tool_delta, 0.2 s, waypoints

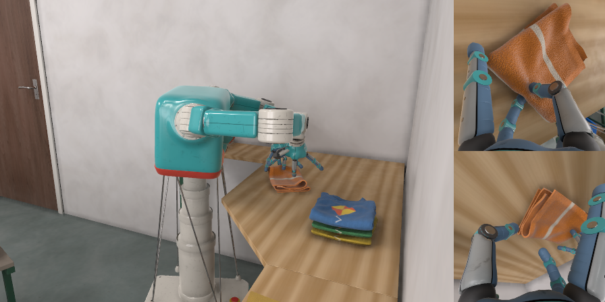R 257 454 1328, 8 92 39, 23 -40 89, 46, tips 0 -30 123, 96 0 109, 0 30 123, -96 0 109. L 242 517 1516, 11 86 -50, 16 -51 -84, 4, tips 0 8 121, 83 0 119, 0 -10 122, -76 0 122. Base. Camera 564, 0 28 96, 100 0 0

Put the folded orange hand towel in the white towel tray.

R500500500500500500501t500500500i500500500m500500500r499500499 L500500500500500500496t500478483i502500498m500534471r500500500 B498498516
